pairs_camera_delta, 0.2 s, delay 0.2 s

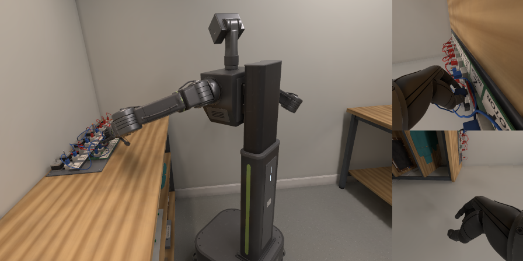R 278 -241 1680, -1 37 93, -100 -8 2, 17, tips 13 19 104, 13 60 105, 5 36 62, -8 34 55, -18 33 50. L -508 57 1281, -80 57 21, 11 48 -87, 4, tips 11 -29 104, 13 -52 106, 5 -38 53, -9 -36 47, -19 -35 43. Base. Camera 526, -6 -93 -36

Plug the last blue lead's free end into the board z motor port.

R: position x=-1 y=+0 z=+0 rotation rx=+0.0 ry=+0.0 rz=-0.1 grip=-1 thumb thumb_x=+0 thumb_y=+0 thumb_z=+0 index index_x=+0 index_y=+0 index_z=+0 middle middle_x=+0 middle_y=+0 middle_z=+0 ring ring_x=+0 ring_y=+0 ring_z=+0 little little_x=+1 little_y=+0 little_z=-1 | L: position x=-1 y=+12 z=+3 rotation rx=+0.5 ry=-0.4 rz=-0.5 grip=-4 thumb thumb_x=+13 thumb_y=-31 thumb_z=-17 index index_x=+7 index_y=+35 index_z=-20 middle middle_x=+0 middle_y=+0 middle_z=+0 ring ring_x=+0 ring_y=+0 ring_z=+0 little little_x=+0 little_y=+0 little_z=+1 | base forward=+0 left=+0 turn_left=+0.0
